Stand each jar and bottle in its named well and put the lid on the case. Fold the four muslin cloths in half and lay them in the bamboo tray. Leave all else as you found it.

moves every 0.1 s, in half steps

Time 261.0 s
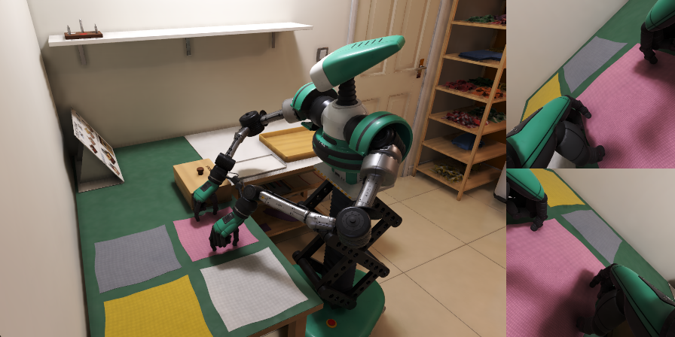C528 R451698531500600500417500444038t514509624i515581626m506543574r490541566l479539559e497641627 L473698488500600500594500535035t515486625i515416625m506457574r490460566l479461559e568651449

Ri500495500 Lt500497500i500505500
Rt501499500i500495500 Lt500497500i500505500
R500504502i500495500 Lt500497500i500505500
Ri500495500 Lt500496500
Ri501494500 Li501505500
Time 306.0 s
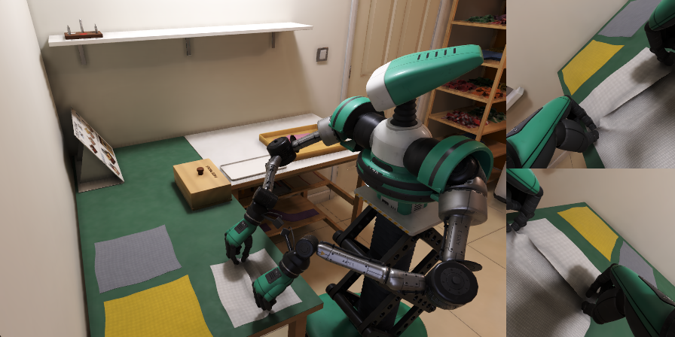C528 R486698469500600500414500449001t515535624i516558625m506544574r490540566l479539560e526647565 L506697423499600500595501530000t515461624i517447625m507455563r490457556l478458551e609652396

R498478500
R496474499
R489478494
R480484490
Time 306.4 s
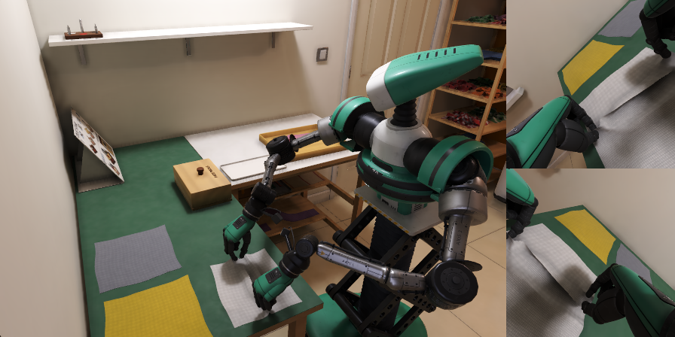C528 R484693468500600500414500449001t515535624i516558625m506544574r490540566l479539560e525646565 L506697423499600500595501530000t515461624i517447625m507455563r490457556l478458551e609652396

R472492486
R470498486
R472500486
R472500486
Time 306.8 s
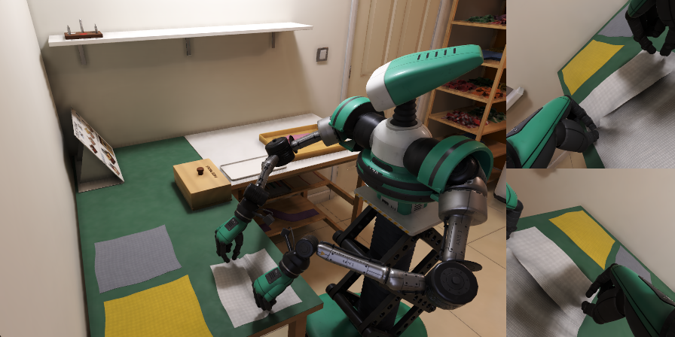C528 R478692465500600500414500449001t515535624i516558625m506544574r490540566l479539560e524645560 L506697423499600500595501530000t515461624i517447625m507455563r490457556l478458551e609652396

R470500486
R470500486
R472504486
R476508487
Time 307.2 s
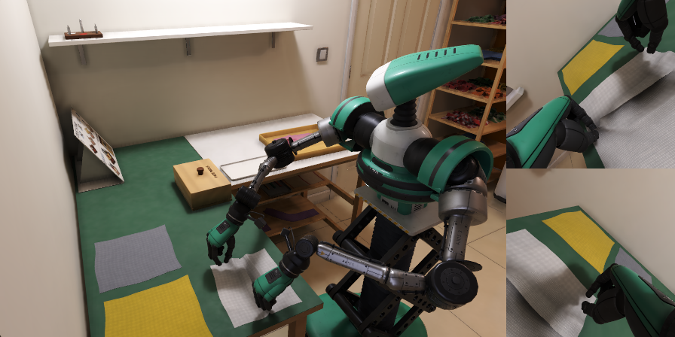C528 R472693462500600500414500449001t515535624i516558625m506544574r490540566l479539560e524644555 L506697423499600500595501530000t515461624i517447625m507455563r490457556l478458551e609652396

R483516492
R491522496
R498524500
R500516500
